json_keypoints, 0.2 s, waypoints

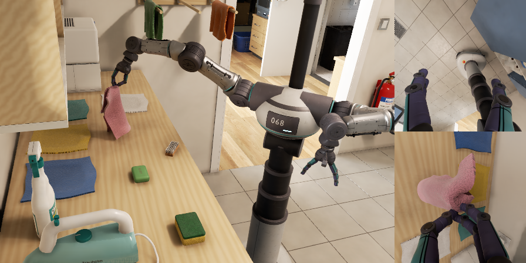R 214 -639 228, 36 -34 -87, 63 -59 50, 0, tips 0 -9 96, 8 2 98, -8 -7 94. L 276 170 130, 0 0 -100, 0 -100 0, 83, tips 0 50 96, 8 -49 97, -8 -49 97. Camera 1260 206 740, -80 -37 -47, -45 89 6
{"right": {"points": [170.3, -598.0, 332.3, 207.6, -633.1, 223.3, 220.2, -645.0, 233.3], "thumb": [0.0, -8.8, 95.7], "index": [7.6, 2.4, 97.9], "middle": [-7.6, -6.6, 94.0]}, "left": {"points": [275.8, 170.3, 250.1, 275.7, 118.7, 130.1, 275.8, 221.9, 130.1], "thumb": [0.0, 50.0, 96.0], "index": [7.6, -49.3, 96.7], "middle": [-7.6, -49.3, 96.7]}}

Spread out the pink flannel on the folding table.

{"right": {"points": [170.1, -598.1, 332.3, 207.4, -633.1, 223.4, 220.0, -645.0, 233.3], "thumb": [0.0, -9.0, 95.7], "index": [7.6, -1.7, 96.1], "middle": [-7.6, -1.4, 96.1]}, "left": {"points": [275.7, 170.2, 250.1, 275.7, 118.6, 130.1, 275.7, 221.8, 130.1]}}
